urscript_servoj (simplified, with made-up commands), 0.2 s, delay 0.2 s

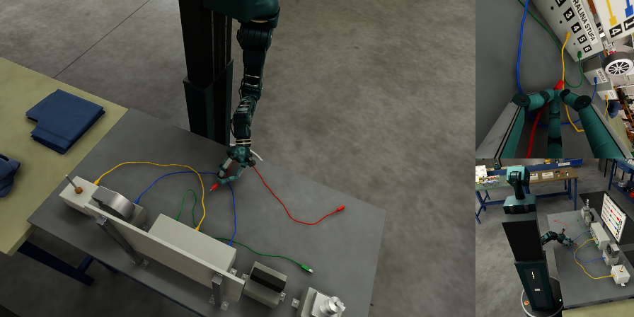R joints 72 -21 135 16 -65 71, 160 -352 45, -15 -87 -48, -91 -6 40, 0, tips 0 -8 152, 3 2 152, -8 4 151. Torso joints 656. Base. Camera 452 -821 1032, -24 50 -83, 86 50 5
servoj([1.2522, -0.3637, 2.3539, 0.2793, -1.1334, 1.2407])
rq_move(255)
set_thumb([0.000, -0.008, 0.152])
set_index([0.003, 0.002, 0.152])
set_middle([-0.008, 0.004, 0.151])
set_torso([0.656])
set_base([0.000, 0.000, 0.0000])

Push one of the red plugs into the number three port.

servoj([1.2590, -0.0947, 2.1194, 0.4248, -1.2244, 1.0339])
rq_move(228)
set_thumb([0.000, 0.012, 0.140])
set_index([-0.020, -0.012, 0.133])
set_middle([0.015, -0.009, 0.134])
set_base([0.000, 0.000, 0.0005])
